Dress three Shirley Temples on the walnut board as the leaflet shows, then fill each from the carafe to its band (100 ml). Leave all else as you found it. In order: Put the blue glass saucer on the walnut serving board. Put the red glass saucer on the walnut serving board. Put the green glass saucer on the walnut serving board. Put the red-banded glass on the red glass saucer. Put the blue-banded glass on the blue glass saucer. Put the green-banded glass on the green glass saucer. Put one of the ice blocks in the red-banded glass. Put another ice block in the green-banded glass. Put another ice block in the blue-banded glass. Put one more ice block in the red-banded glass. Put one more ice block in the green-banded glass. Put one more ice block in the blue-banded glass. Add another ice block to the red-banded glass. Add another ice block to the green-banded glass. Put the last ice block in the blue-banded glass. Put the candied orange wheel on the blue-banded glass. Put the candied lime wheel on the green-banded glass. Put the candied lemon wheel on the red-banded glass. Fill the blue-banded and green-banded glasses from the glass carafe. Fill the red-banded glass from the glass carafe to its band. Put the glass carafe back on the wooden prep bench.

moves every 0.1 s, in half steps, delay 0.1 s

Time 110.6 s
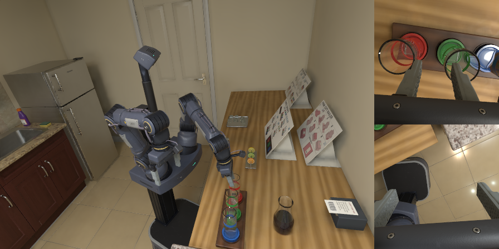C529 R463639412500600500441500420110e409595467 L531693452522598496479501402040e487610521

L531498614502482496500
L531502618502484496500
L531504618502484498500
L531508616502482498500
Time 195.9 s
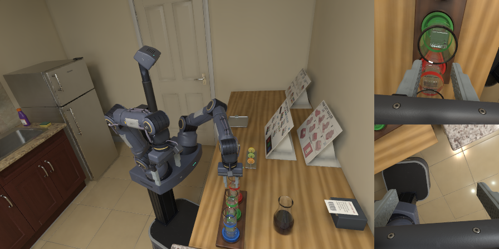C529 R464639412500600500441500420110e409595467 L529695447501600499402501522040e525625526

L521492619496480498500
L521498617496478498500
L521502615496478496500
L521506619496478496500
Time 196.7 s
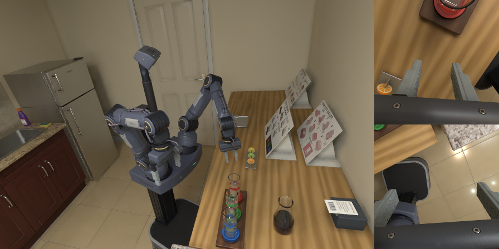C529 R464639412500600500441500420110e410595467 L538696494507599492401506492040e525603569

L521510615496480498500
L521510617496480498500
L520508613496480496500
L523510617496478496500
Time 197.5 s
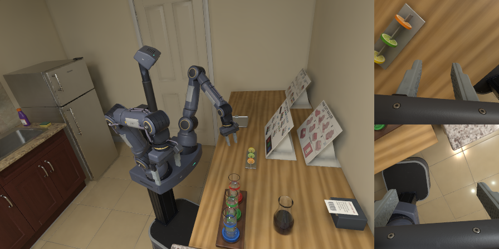C529 R464639412500600500441500420110e410595467 L547700541515598488408509462040e501595598

L523510619496478496500
L521510617496480496500
L521510617496480496500
L521510617496480496500
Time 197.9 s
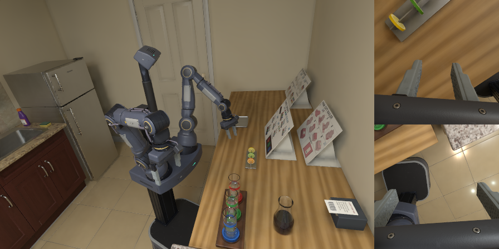C529 R464639412500600500441500420110e410595467 L552702565518597487415509448040e490594602

L521510617496478496500
L521512617498478498500
L521512615498480496500
L521514617496480496500
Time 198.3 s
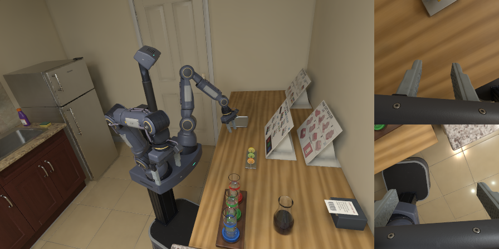C529 R464639412500600500441500420110e410595467 L557705588522597487424509436040e488593601

L521512617496478496500
L521514615496480498500
L521514619496480496500
L521516615498480496500
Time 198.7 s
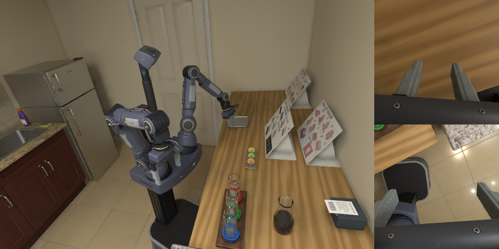C529 R464639412500600500441500420110e410595467 L561707612526596487435507425040e496594600

L521514615498478496500e565526518
L520516613496478496500
L521516617496478496500
L521516615496480496500
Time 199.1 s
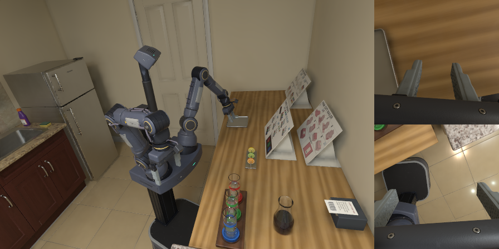C529 R464639412500600500441500420110e410595467 L566711636530595488447506415040e510600603

L521516615496480496500
L519518615496478496500
L521518615496478496500
L521516615496478496500
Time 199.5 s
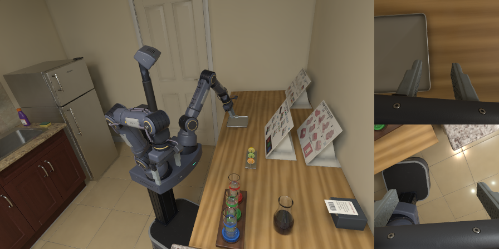C529 R464639412500600500441500420110e410595467 L571715660534593489460504408040e523610612

L521516615496478496500
L519516615496480496500
L518516611496480494500
L518516597498482496500
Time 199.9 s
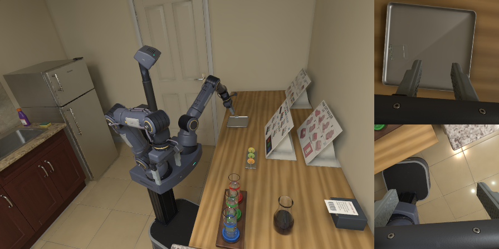C529 R464639412500600500441500420110e410595467 L576718683537592491474501403040e530626625

L514512575498484496500
L508504542
L501498514
L500496500
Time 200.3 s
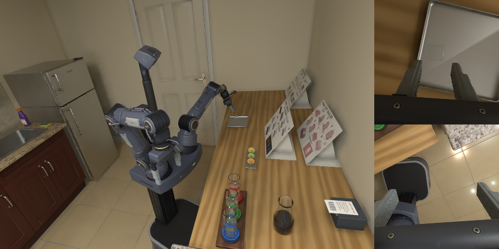C529 R464639413500600500441500420110e410595467 L579721699540591493484499401040e530639635

hold
L500502498
L508520498500498500500
L518542495500496500500
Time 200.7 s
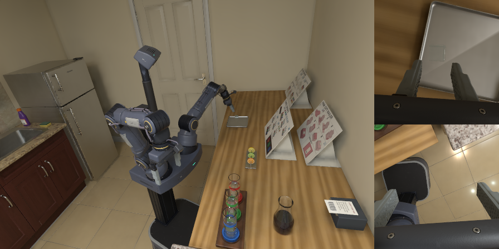C529 R464639412500600500441500420110e410595467 L579721700540591493484500401040e530639635

L526558493500494500500
L528558492
L522548495
L514536497
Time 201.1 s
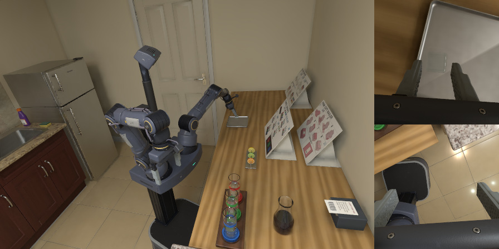C529 R464639412500600500441500420110e410595467 L584732698540591494487499401040e533646636

L506518498e510518497
hold
L498498500
L498498500502498500486
